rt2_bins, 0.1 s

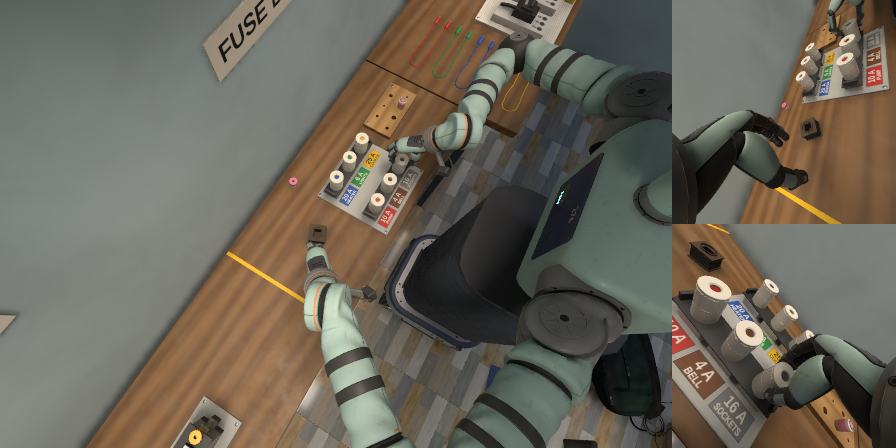R 420 -66 73, -1 1 -100, 99 16 -1, 28, tips 12 18 104, 18 59 105, 3 59 105. L 450 302 151, 0 0 -100, -76 65 0, 46, tips 13 -10 104, 18 -69 105, 4 -69 105. Base. Camera 370 397 860, 14 -27 -95, -86 -51 2

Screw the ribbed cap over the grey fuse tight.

0 129 128 129 129 127 108 212 128 119 131 128 134 130 128 132 130 128 128 128 128 128 128 109 128 128 128 128 128 128 128 128 128 128 128 128
